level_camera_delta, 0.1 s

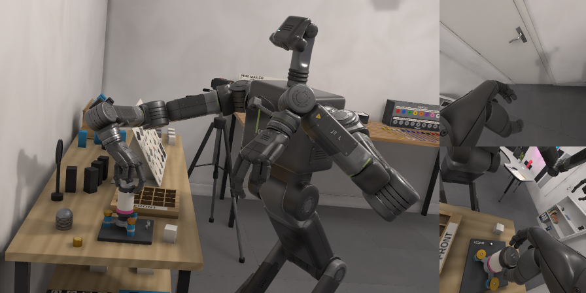R -206 535 1324, 0 100 0, 92 -1 -40, 51, tips 15 13 125, 23 79 125, 6 80 125, -10 40 66, -22 39 59. L 114 361 966, -1 100 0, 67 0 74, 45, tips 15 -17 124, 24 -76 125, 6 -77 125, -10 -40 66, -21 -39 59. Base. Camera 690, 4 27 96, 99 -14 0

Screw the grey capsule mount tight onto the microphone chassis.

R500500500500493500499t499501500i500500500m500500500r500500499l500500499 L501500500500500500501t500500500i500500500m500499500r500500499l501500500 B500500500
